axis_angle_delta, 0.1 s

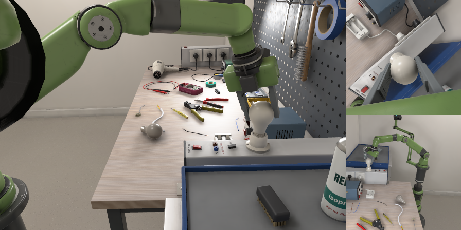R 562 -286 1020, 27 -20 -94, 33 -90 29, 55. Camera 18 -557 1305, 61 67 -43, 72 -69 -4

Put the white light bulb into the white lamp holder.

position: -0.3 -0.2 -0.1; rotation: 0.03 -0.23 -0.97 22.2; gripper: 5.1
